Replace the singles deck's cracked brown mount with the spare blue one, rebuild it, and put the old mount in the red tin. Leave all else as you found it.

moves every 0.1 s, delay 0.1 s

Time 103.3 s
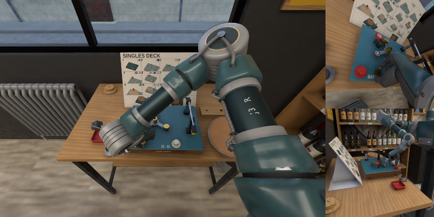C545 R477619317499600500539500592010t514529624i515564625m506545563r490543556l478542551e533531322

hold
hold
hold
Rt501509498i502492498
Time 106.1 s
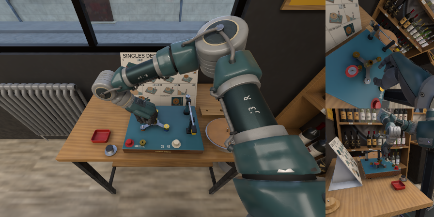C545 R482605336500600500599500490019t515523624i515571625m506543574r490540566l479539559e530529321

R505496518501539500500
R505498518501539500500
R506500519500539500500
R506502520500539500500
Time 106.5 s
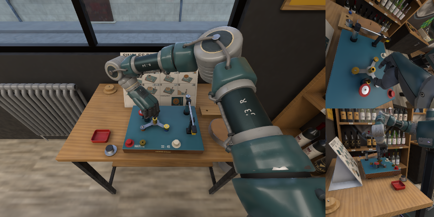C545 R485604344500600500577500437019t515523624i515571625m506543574r490540566l479539559e531535322

R506505519501539500500e505513503
R506508518501538500500
R505510516501534500500
R504510513500530500500
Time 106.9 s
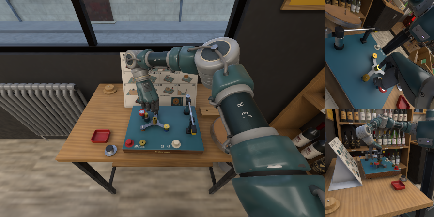C545 R487606353500600500530500405019t515523624i515571625m506543574r490540566l479539559e534541324

R503510510501523500500
R502509506501516500500
R501504502501508501500
R500501500
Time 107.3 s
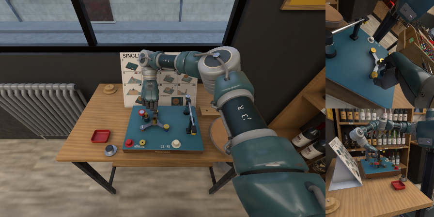C545 R489611357500600500500500400019t515523624i515571625m506543574r490540566l479539559e537544324

R499499499500500500500
hold
hold
R500500498
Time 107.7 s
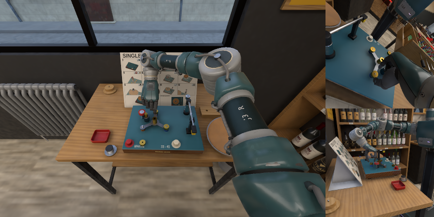C545 R488610357500600500499500400019t515523624i515571625m506543574r490540566l479539559e537544324

hold
hold
hold
hold
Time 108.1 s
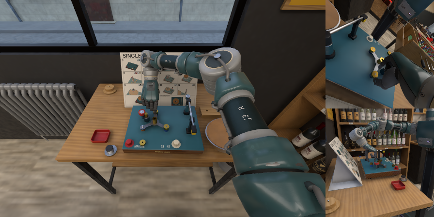C545 R489611357500600500499500400019t515523624i515571625m506543574r490540566l479539559e537544324

hold
hold
hold
hold
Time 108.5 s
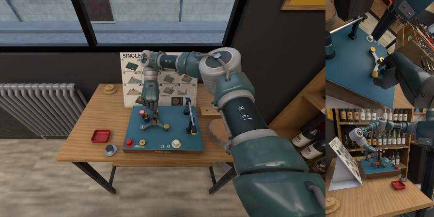C545 R489611357500600500499500400019t515523624i515571625m506543574r490540566l479539559e537544324

hold
hold
R499504499
R499509500
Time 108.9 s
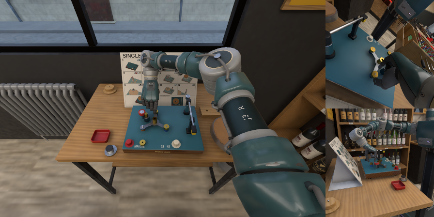C545 R489611357500600500499500400019t515523624i515571625m506543574r490540566l479539559e537545324

R499510500
R500508500
R500504499
hold
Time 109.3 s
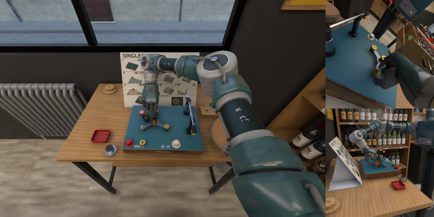C545 R489615358500600500499500400019t515523624i515571625m506543574r490540566l479539559e536547324

R499500498
hold
hold
hold
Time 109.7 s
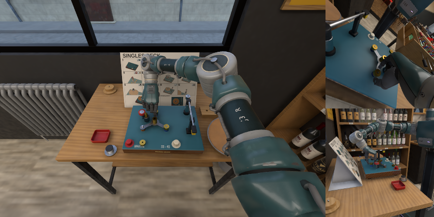C545 R488615358500600500499500400019t515523624i515571625m506543574r490540566l479539559e536547324

R499501499
hold
R500499498
hold
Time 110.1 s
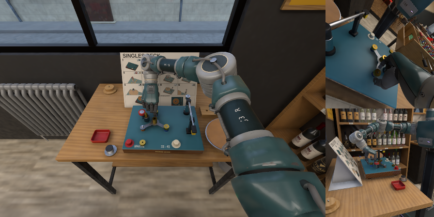C545 R488615358500600500499500400019t515523624i515571625m506543574r490540566l479539559e536547325

hold
R499500499
hold
hold
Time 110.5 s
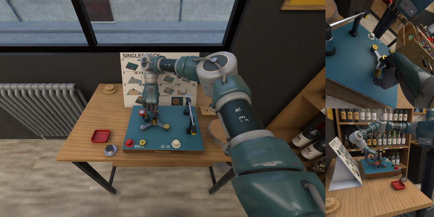C545 R488615358500600500499500400019t515523624i515571625m506543574r490540566l479539559e536547325

hold
hold
hold
hold
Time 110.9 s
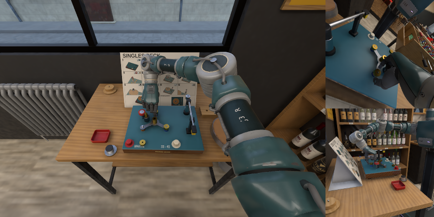C545 R488615358500600500499500400019t515523624i515571625m506543574r490540566l479539559e536547325

Rt500501500i500499500
Rt500505500i500495500
hold
Ri500495500
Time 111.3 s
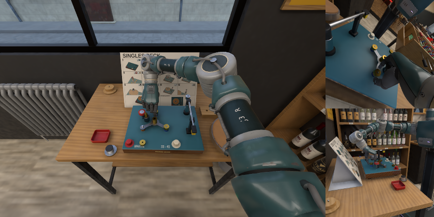C545 R488615358500600499499499400016t515525624i515569626m506543574r490540566l479539559e536547325

Rt500503500i500495500
Rt500503500
Rt500501500i500497499
Rt500507498i501492497m500500499r500500499l500500499
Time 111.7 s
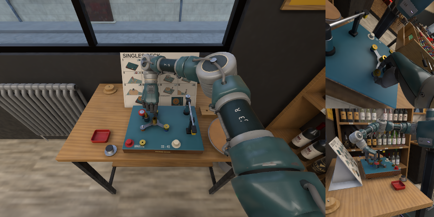C545 R488615358500600499499499400012t515528624i515566626m506543574r490540566l479539559e536547325

Rt501514496i502485495m500500497r500500497l501500497
Rt502518494i503482494
R500499499500499500500t501511497i502489497m500500497r500500497l501501497
R500499499500484500500t501506499i501494499m500500497r500500497l501501497
